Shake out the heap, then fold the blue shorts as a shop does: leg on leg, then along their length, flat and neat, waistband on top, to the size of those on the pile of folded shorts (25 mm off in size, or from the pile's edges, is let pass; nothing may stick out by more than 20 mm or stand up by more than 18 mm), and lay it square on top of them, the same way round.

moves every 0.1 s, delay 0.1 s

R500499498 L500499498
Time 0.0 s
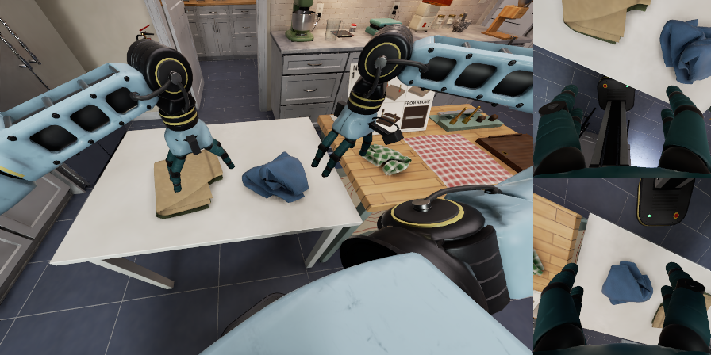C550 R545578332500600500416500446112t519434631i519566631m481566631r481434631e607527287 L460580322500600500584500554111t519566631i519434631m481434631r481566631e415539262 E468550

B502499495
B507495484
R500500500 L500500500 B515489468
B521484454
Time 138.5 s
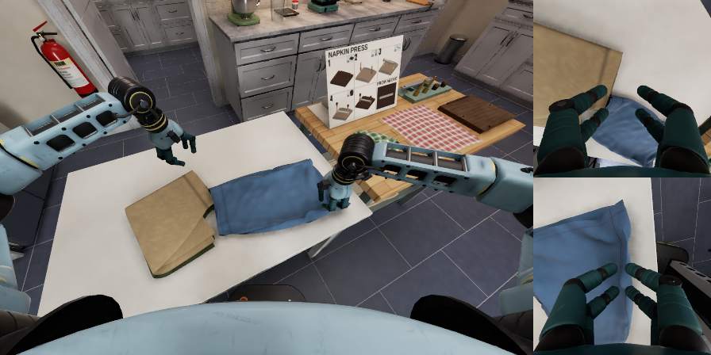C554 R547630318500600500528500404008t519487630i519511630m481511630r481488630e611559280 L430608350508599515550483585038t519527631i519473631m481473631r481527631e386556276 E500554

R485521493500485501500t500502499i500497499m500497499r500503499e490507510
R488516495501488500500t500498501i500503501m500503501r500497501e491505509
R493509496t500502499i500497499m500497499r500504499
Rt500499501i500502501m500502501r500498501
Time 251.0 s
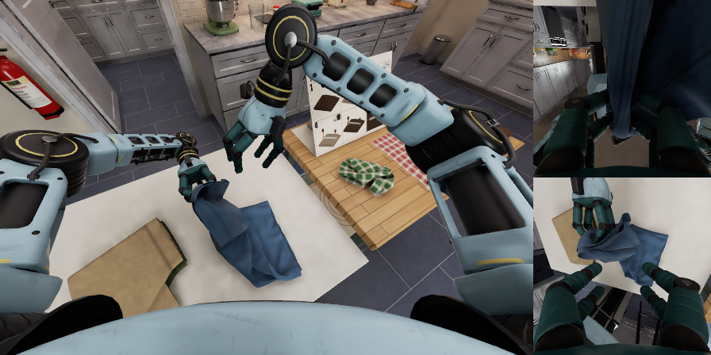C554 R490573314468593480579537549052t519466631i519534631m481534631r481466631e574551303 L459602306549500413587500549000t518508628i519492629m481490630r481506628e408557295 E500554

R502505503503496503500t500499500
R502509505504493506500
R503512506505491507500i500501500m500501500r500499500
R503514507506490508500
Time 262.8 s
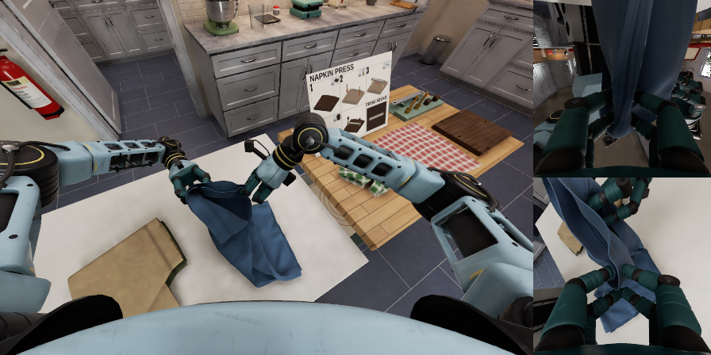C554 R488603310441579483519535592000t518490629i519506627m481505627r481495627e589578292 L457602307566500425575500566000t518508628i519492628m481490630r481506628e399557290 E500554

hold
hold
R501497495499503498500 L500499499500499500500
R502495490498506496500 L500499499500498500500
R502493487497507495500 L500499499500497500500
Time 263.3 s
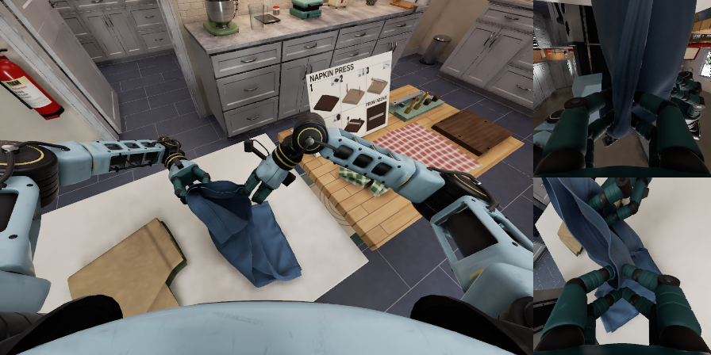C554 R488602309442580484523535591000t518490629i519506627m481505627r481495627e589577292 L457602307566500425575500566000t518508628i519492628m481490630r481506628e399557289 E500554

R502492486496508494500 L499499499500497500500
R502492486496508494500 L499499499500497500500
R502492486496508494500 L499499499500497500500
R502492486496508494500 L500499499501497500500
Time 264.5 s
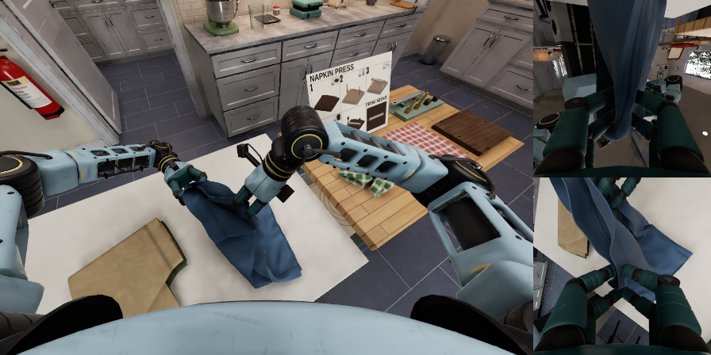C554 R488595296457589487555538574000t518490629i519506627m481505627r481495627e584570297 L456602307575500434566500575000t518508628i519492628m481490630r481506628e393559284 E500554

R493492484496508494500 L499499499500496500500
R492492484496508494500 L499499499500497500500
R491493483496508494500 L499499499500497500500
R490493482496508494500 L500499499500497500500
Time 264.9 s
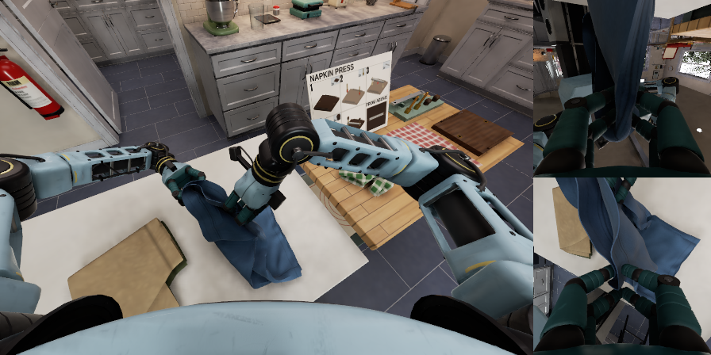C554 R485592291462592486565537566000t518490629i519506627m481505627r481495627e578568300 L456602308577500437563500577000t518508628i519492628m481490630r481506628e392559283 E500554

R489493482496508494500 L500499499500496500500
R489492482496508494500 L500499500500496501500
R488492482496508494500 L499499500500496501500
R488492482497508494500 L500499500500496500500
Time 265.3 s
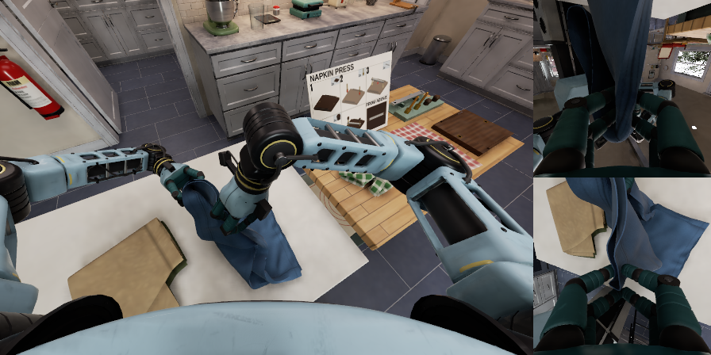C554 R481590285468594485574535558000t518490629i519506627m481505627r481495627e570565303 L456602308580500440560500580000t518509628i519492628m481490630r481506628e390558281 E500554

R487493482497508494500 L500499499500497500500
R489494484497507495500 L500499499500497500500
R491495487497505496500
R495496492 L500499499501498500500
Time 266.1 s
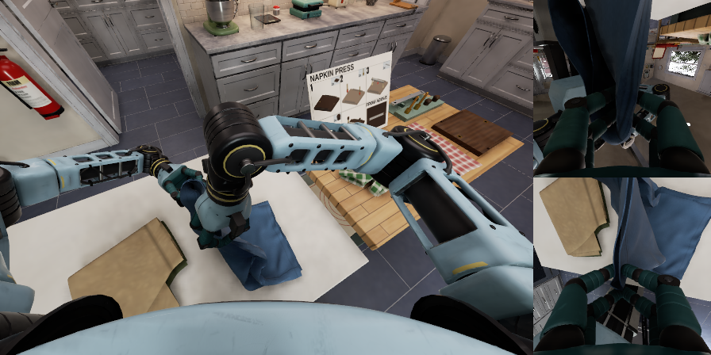C554 R476588278474595484581531549000t518490629i519506627m481505627r481495627e561561304 L455602308583500444556499583000t518509628i519492628m481490630r481506628e389558279 E500554

L501500499
hold
R500499499
R497499497501501499500 L498499498
R491498495 L494499497
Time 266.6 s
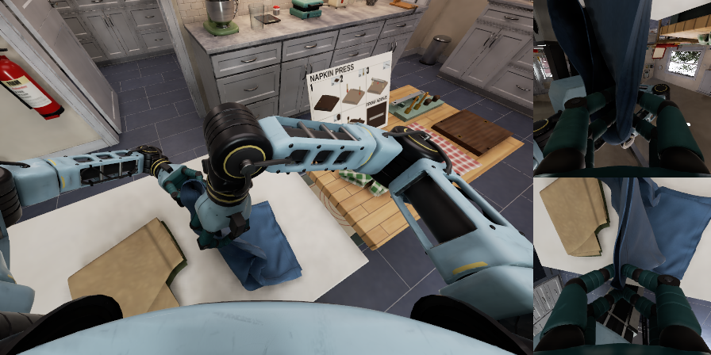C554 R476588278474595484582531549000t518490629i519506627m481505627r481495627e560561304 L455602308583500444556499583000t518509628i519492628m481490630r481506628e389558279 E500554

R485497492502500497500 L489498496
R480496491503500496500 L486498495499500500500
R477495489503500496500 L484498494
R477495489503501496500 L484499494
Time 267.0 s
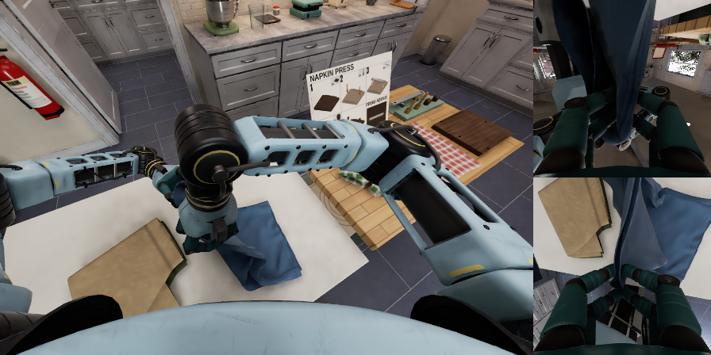C554 R469587276478597487583526549000t518490629i519506627m481505627r481495627e551557304 L451602307583500444556500583000t518509628i519492628m481490630r481506628e387558277 E500554

R480495490503500497500 L487499495
R485496492502500497500 L490499496
R492498494 L494499498
hold
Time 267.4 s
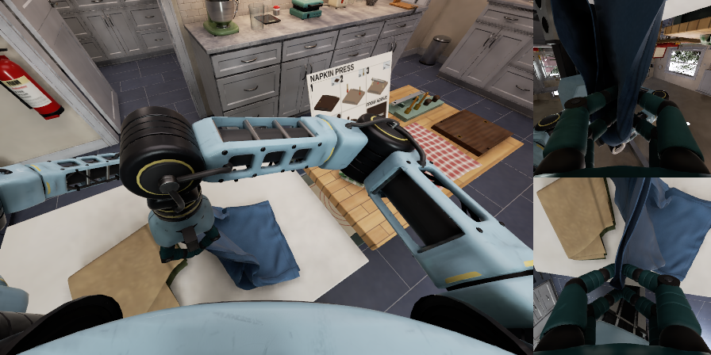C554 R463586273482598489584521550000t518490629i519506627m481505627r481495627e542554303 L447602306583500444556500583000t518509628i519492628m481490630r481507628e386558275 E500554

Ri500473483 L500499499
hold
R501499499
hold
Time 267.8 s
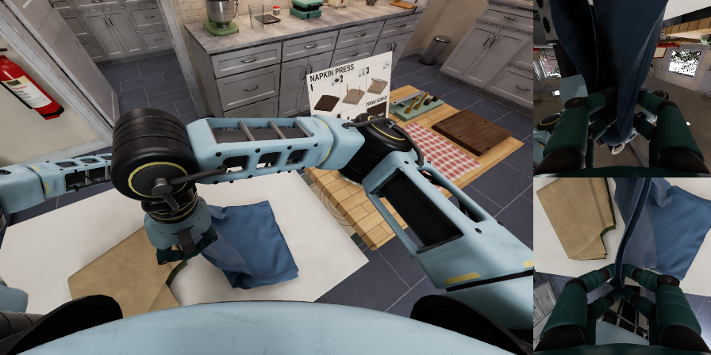C554 R463586273482598489584521550000t518490629i519506627m481505627r481495627e542554303 L446602305583500444556500583000t518509628i519492628m481490630r481507628e386558275 E500554

hold
hold
hold
Lt500481489
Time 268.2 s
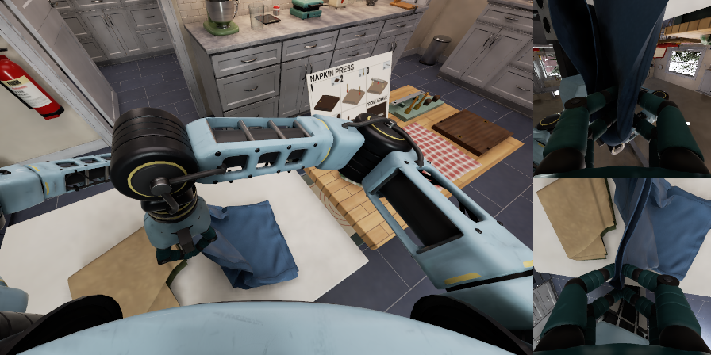C554 R463586273482598489584521550000t518490629i519506627m481505627r481495627e542554303 L446602305583500444556500583000t518509628i519492628m481490630r481507628e386558275 E500554

hold
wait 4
R501499499501499500500 L498498498500499500500
R501498499501497500500 L495498496501498498500
R500498498501496500500 L491497493502496497500
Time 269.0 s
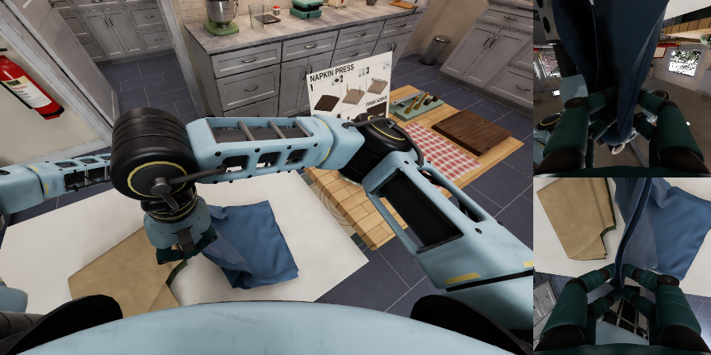C554 R463585273482598489583521551000t518490629i519506627m481505627r481495627e542554303 L445602305583499445555500583000t518509628i519492628m481490630r481507628e385558274 E500554

R500497498500494501500 L488496491502495496500
R499497498500493501500 L486495489503494495500
R499497498500493500500 L486495489503494495500
R500498498501493500500 L486496490503494495500
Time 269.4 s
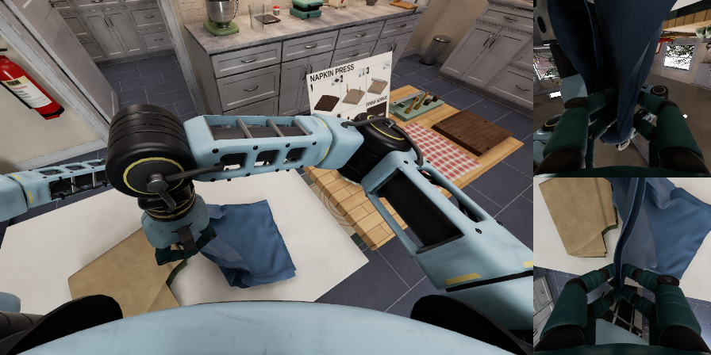C554 R463585273483598488579521557000t519490629i519506627m481505627r481495627e541554303 L441600302587496450549494587000t518509628i519492628m481490630r481507628e381558268 E500554

R500498498501493500500 L486496490502495495500
R500498499500494500500 L488496491502496496500r500471480
R500498499500496500500 L491497493501497497500
L495498496501498498500
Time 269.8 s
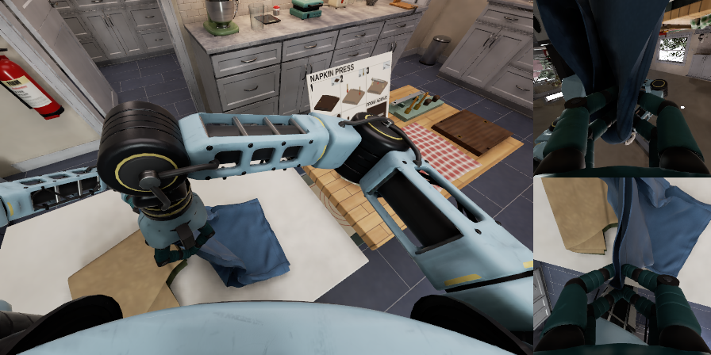C554 R462584273484598487575521563000t519490629i519506627m481505627r481495627e540553303 L436599299589493455544489589000t518509628i519492628m481490630r481507628e379557263 E500554

hold
hold
hold
hold
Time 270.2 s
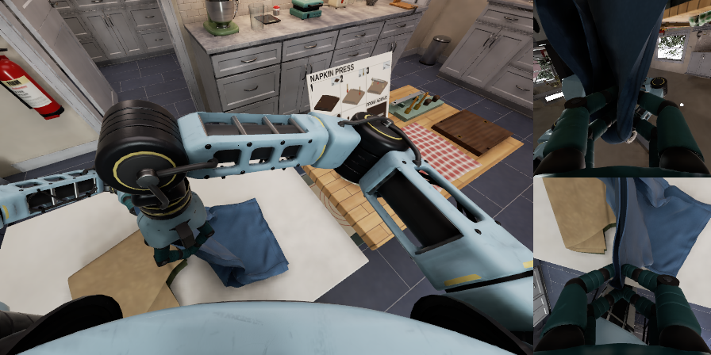C554 R462584273484598487574521563000t519490629i519506627m481505627r481495627e540553303 L436599299589492456543489589000t518509628i519492628m481490630r481507628e378557262 E500554

hold
hold
hold
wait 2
R504499501499501501500 L507499504499499502500
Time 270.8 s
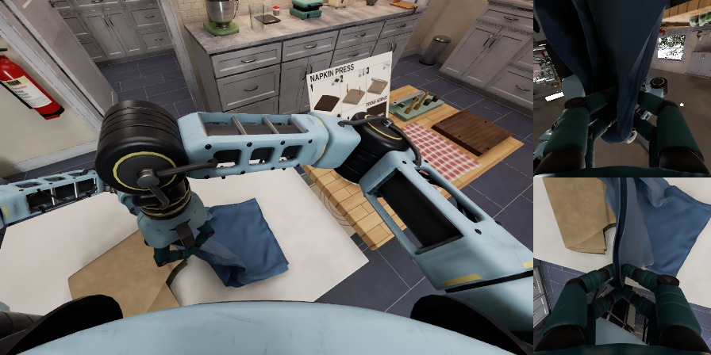C554 R462584273484598487574521563000t519490629i519506627m481505627r481495627e540553303 L436599299589492456543489589000t518509628i519492628m481490630r481507628e378557262 E500554

R507500504499502502500 L514499509498498504500
R511500508498504503500 L522499516496497506500e506497514
R513501511497506504500 L527499520495496508500
R515501512496507504500 L529500522495496509500
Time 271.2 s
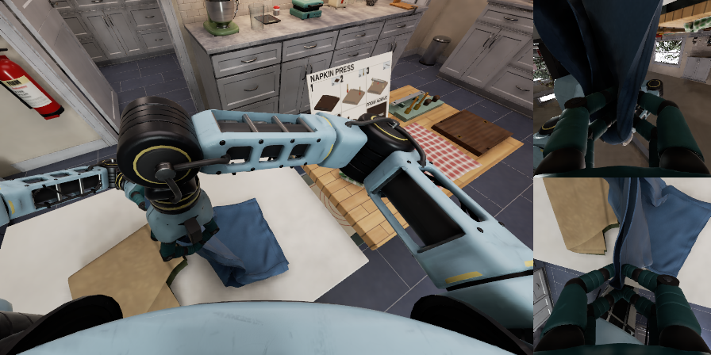C554 R465584275480597485576525560000t519490629i519506627m481505627r481495627e545555304 L442599304591496458542495591000t518509628i519492628m481490630r481507628e380557266 E500554

R516502513496507505500 L528500521495495510500
R518503512496506505500t500522488 L526501519495495510500
R519503513496504505500 L523502516495495511500
R520504513496502505500r500527482 L522502514495495511500
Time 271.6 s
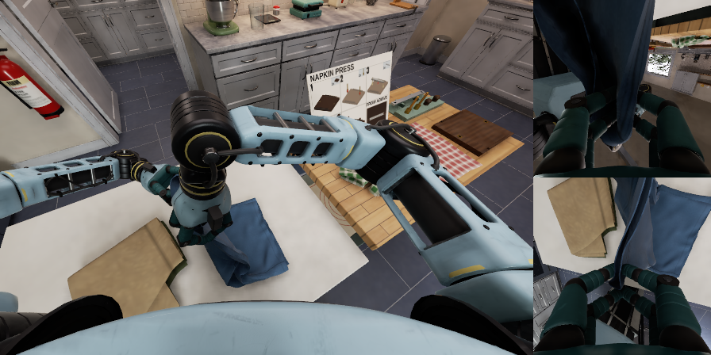C554 R470585280473595482579532552000t519490629i519506627m481505627r481495627e555559304 L451600311593504463537505593000t518509628i519492628m481490630r481507628e382555270 E500554

R522505513497501505500i500473482m500473482 L520503513495495512500
R523507514497500505500 L519504513495495512500
R524507514497500506500 L518505512495496512500
R525508514496500506500m500473481r500527481 L517506511495496511500
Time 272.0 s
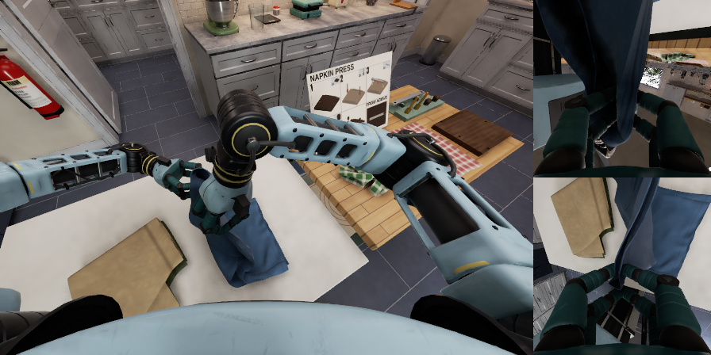C554 R477587286467592479577540550000t519490629i519506627m481505628r481495628e567564303 L458602316593515466531516594000t518509628i519492628m481490630r481507628e384554273 E500554

R525509514496500506500 L516507510496496511500
R525510514496500505500 L515507510496495512500e507492511
R524511514496500505500 L515507510496495512500
R524512513496500505500 L515508509495495512500
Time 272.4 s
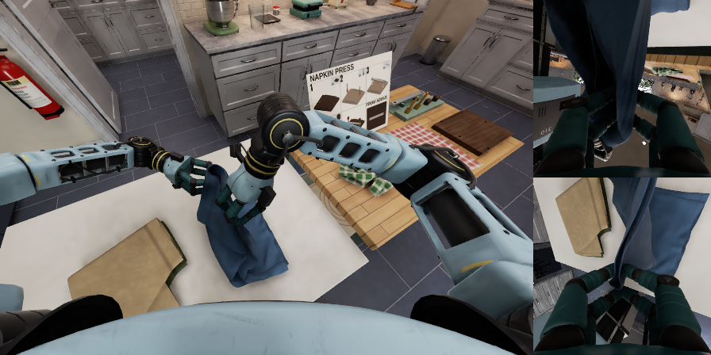C554 R485591291460588474574547548000t519490629i519506627m481505628r481495628e578570299 L463605320592526470524525594000t518509628i519492628m481490630r481507628e386552276 E500554

R523512513497500506500 L515508509495496512500
R522512512497500505500e518508489 L515508509495496512500e508500510
R521513512497500505500e522513484 L515509509496496512500
R520514511497500505500 L514510509496497512500
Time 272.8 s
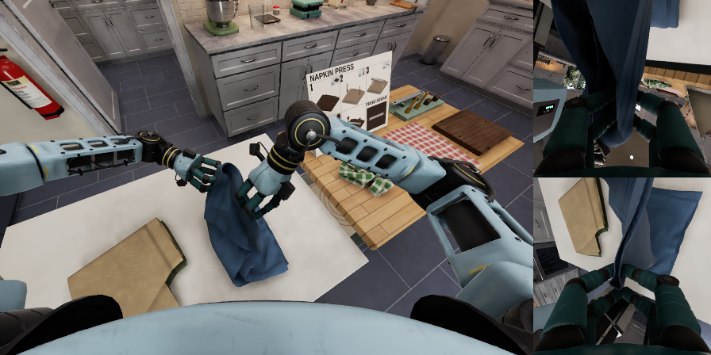C554 R492595296455584470571554546000t519490629i519506627m481505628r481495628e587574294 L468608324589537472516534593000t518509628i519492628m481490630r481507628e388550280 E500554

R520515511498500505500 L514510509496497512500
R520517511498500504500 L514512509496497513500
R519517511498500504500 L514512509496497513500
R518518511497500504500 L513513508496497513500e515499514
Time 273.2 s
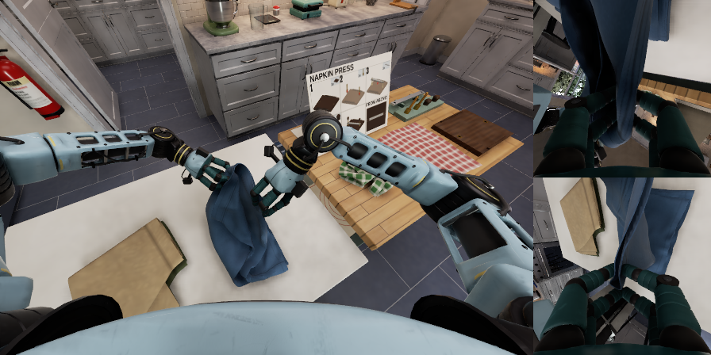C554 R499601300450580468567560544000t519490629i519506627m481505628r481495628e594578289 L472613327583548472507541591000t518509628i519492628m481490630r481507628e393548285 E500554

R517519510497500504500 L512514508496497512500e514505513
R517521509497500504500 L512515508496497512500
R516521509498500504500 L512514508497497512500
R514519507498500504500 L510513506497498511500
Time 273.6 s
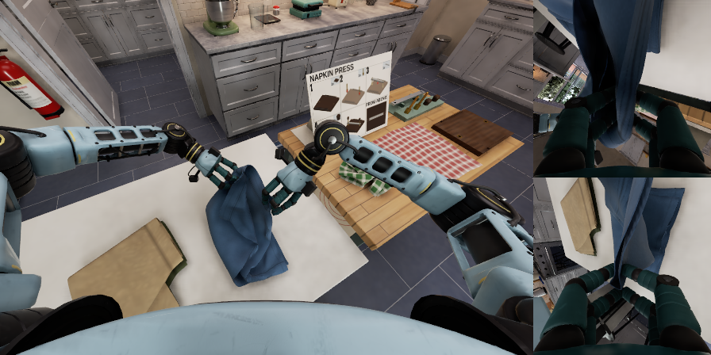C554 R504608304446576465564565542000t519490630i519505627m481505628r481495628e598581284 L477619330576558471499546589000t518509628i519492628m481490630r481507628e399549290 E500554

R511515505 L508510505498498509500
R507509503 L505506502
hold
R501500499500500500500
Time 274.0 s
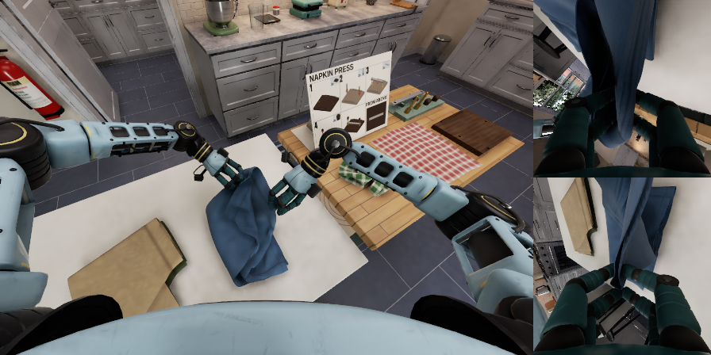C554 R507612306444574464562567541000t519490630i519505627m481505628r481495628e599582282 L479622332572563471494547588000t518509628i519492628m481490630r481507628e402548292 E500554

L499499499
hold
R501500499 L500499500
R502503500 L501501501499499502500
R503506502499500501500 L502504501499499504500
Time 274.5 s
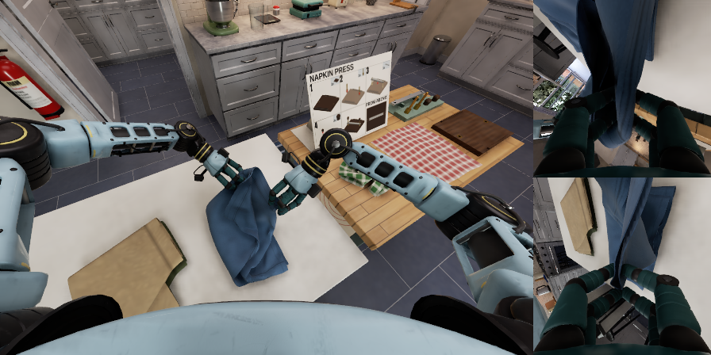C554 R507613306444574463562567541000t519490630i519505627m481505628r481495628e600582281 L479622332572563471494547588000t518509628i519492628m481490630r481507628e402548292 E500554

R505510503 L504507502499499506500
R507514504499500502500 L506509504499499508500
R508516505499500502500 L506511505498498509500e515503509
R508517505499500502500 L506512504498498510500e514505508
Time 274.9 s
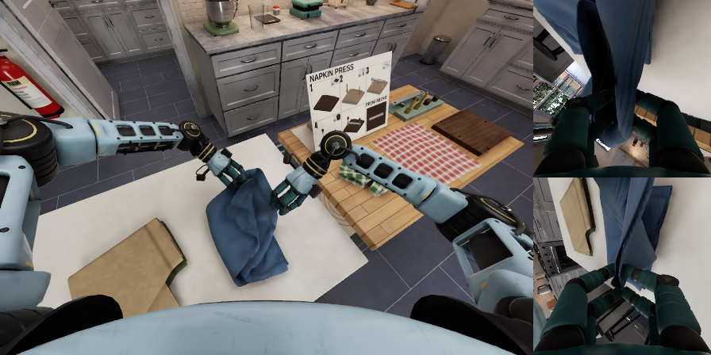C554 R509616307443573462561569540000t519490630i519505627m481505628r481495628e600583280 L480625333567568471489548587000t518509628i519492628m481490630r481507628e407548295 E500554

R507518504499500502500 L506513503498498510500e514507508
R506518504499501502500 L506513503499498510500e515505508
R506518503499501502500 L506513503499498510500e516504508
R506518503499500502500 L505513503499498510500e516504508
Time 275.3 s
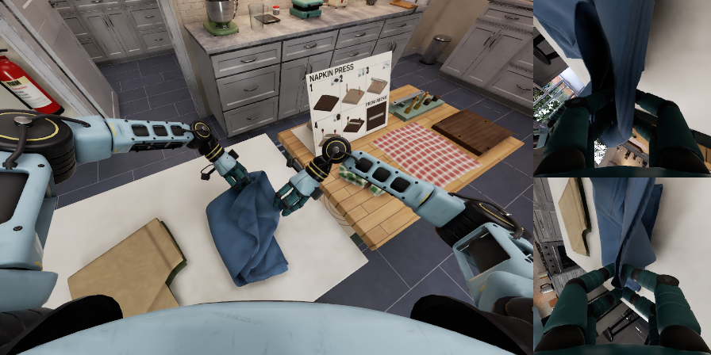C554 R511623309441571461559571538000t519490630i519505627m481505628r481495628e600585278 L482630334560574470482549585000t518509628i519492628m481490630r481507628e411550297 E500554

R506518502499500502500 L505513502498498509500
R505519502499500502500 L504513502498498509500
R504519501 L504513501498499510500
R504519501 L504513501497499510500
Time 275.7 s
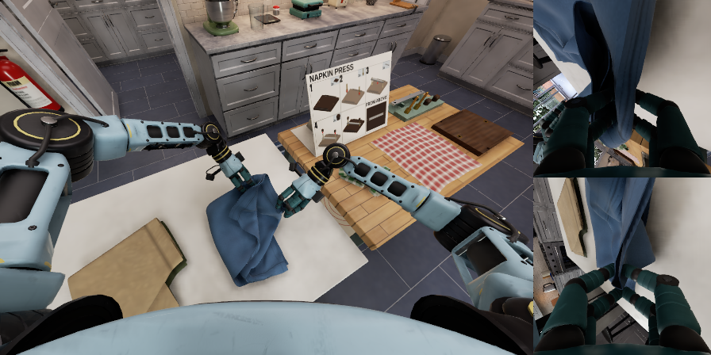C554 R513629310439568460557573537000t519490630i519505627m481505628r481495628e600587277 L484635336552580469475549584000t518509628i519492628m481490630r481507628e417551300 E500554

R503519501 L503514501497499510500e520510506
R503520501 L503515501497499509500e518515505
R503520501 L503515501497499509500e519514504
R503519500 L503514501498500509500e520513504
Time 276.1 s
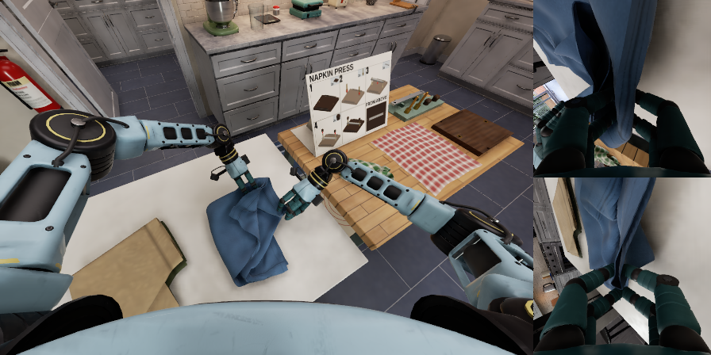C554 R514636311438568460557573537000t519490630i519505627m481505628r481495628e599589276 L485640336543584466469549581000t518509628i519492628m481490630r481507628e424554302 E500554

R502516500 L502512500498500508500e518511503
R501513499 L502509500499499507500e513511502
R500508499 L501506499e508507501
hold
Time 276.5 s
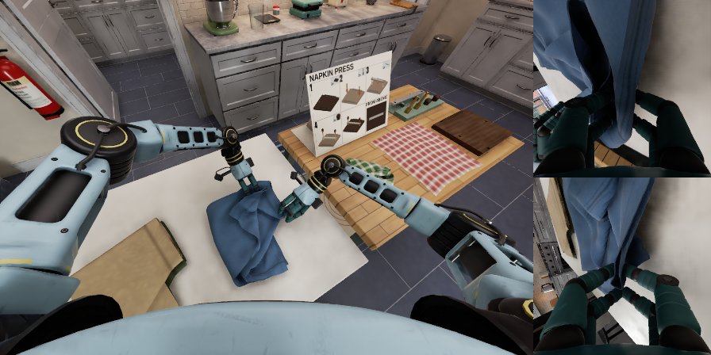C554 R515642312438568460557573537000t519490630i519505627m481505628r481495628e598591276 L486644336535586464464548580000t518509628i519492628m481490630r481507628e428557302 E500554

hold
hold
L499499499500500500500
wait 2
R500494499 L499495499501500498500
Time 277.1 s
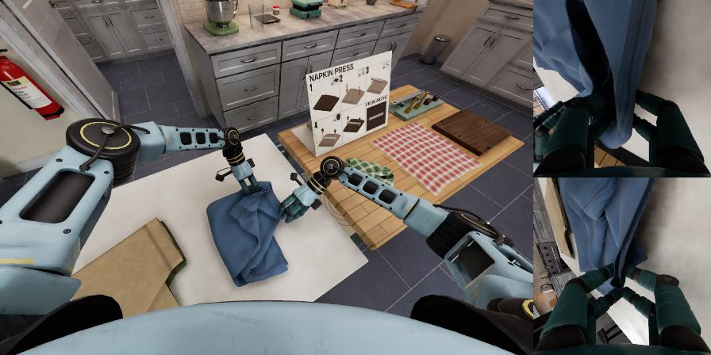C554 R515642312439568460557573537000t519490630i519505627m481505628r481495628e598591276 L486645336534587464464548580000t518509628i519492628m481490630r481507628e428557303 E500554

R499488498500500499500 L498490499501500495500
R498480497 L496485498502501491500
R496475497501500498500 L495481497503501489500
R495472496501500498500 L494479496503501487500
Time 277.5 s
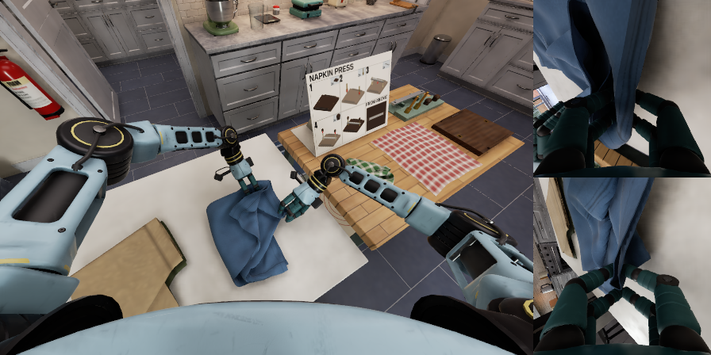C554 R515638311439569461558572537000t519490630i519505627m481505628r481495628e599589276 L485641336540585465468549581000t518509628i519492628m481490630r481507628e423556301 E500554

R494471496501500498500 L493478496503501487500
R494472495501500498500 L492478496503501486500
R493472495501500498500 L492479496503502486500
R492472495501500498500 L491479495503502486500
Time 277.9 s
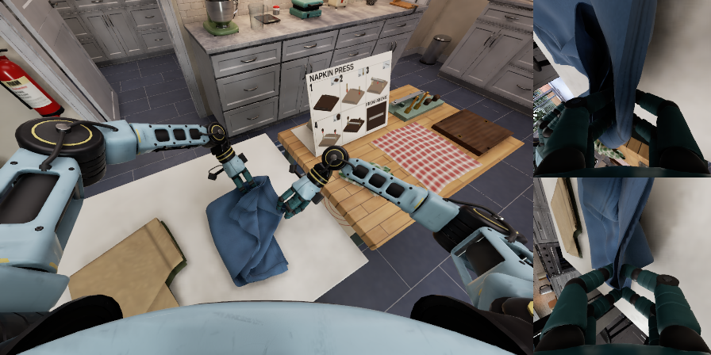C554 R513628310441571462560570538000t519490630i519505627m481505628r481495628e600586278 L483634335552579467476550583000t518509628i519492628m481490630r481507628e413554298 E500554

R492473494501500498500 L491480495503501486500
R491473494501500498500 L490480495503501487500
R491474493501500498500 L490481495503501486500
R490474493502500498500 L490481494503502487500
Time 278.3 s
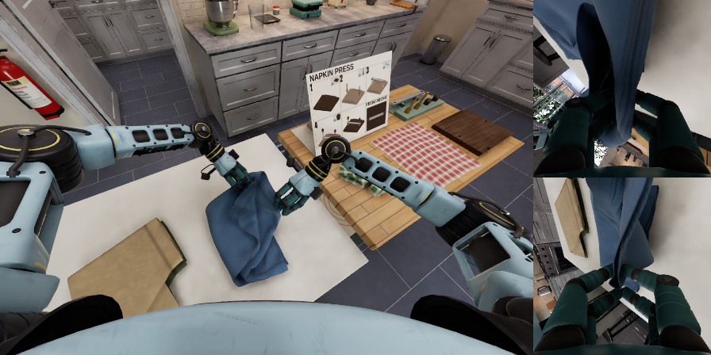C554 R510619309443573463562568539000t519490630i519505627m481505628r481495628e600583280 L481627334563571469486550586000t518509628i519492628m481490630r481507628e405555294 E500554

R490474493502500497500 L490482494503502486500
R488473493502499497500 L489481493504502487500
R487473492502499497500 L488482493505502487500
R485473491502500496500 L487481492505502487500
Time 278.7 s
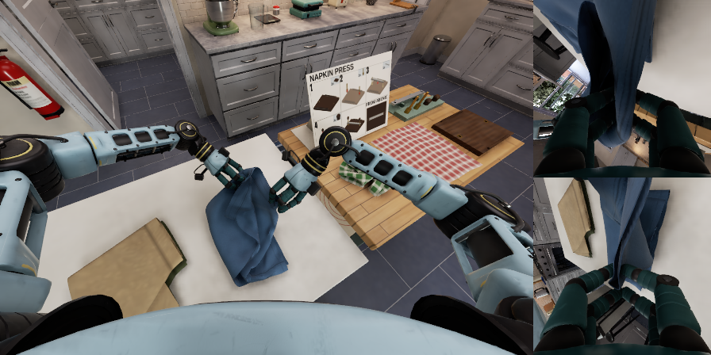C554 R506610307446576465564565541000t519490630i519505627m481505628r481495628e598581284 L478621332573561471496547588000t518509628i519492628m481490630r481507628e397556288 E500554

R484474489503500496500 L486482491504503487500
R483474489503500496500 L485482491504503487500
R482475488503500496500 L485483491505503487500
R481476488502500496500 L484484491505502486500
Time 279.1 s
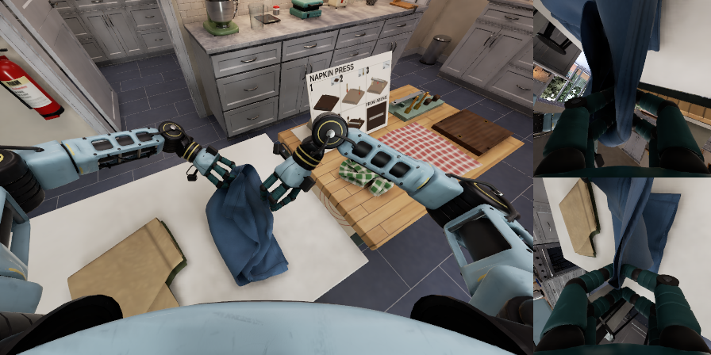C554 R501601304450580468568560543000t519490630i519505627m481505628r481495628e593577289 L473614329581551471505542591000t518509628i519492628m481490630r481507628e391557283 E500554

R480477488502500496500 L484485490505502486500
R480479487503500497500 L483487490504502487500
R480481487503500496500 L483487490504503487500
R479483487503500496500 L483489490505503487500
